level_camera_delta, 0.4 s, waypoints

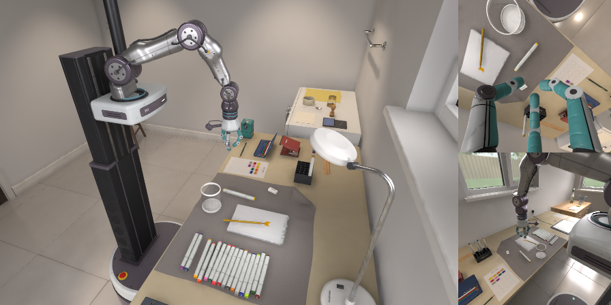R -3 550 954, 0 100 0, 25 0 97, 23, tips 0 -24 121, 13 8 119, -13 8 119. Camera 795, -1 52 85, 100 2 0

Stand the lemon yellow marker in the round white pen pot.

R491647503500519499515t500499502i510506504m490506504
